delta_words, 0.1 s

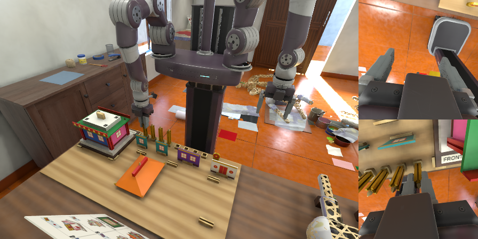R -175 555 735, -1 100 0, -91 0 41, 15. L 388 401 623, 0 100 -1, -91 1 41, 94. Base. Camera 1384, 1 58 82, 100 -1 0

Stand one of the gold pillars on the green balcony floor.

R up 13 close 15 L right 0 B500500500
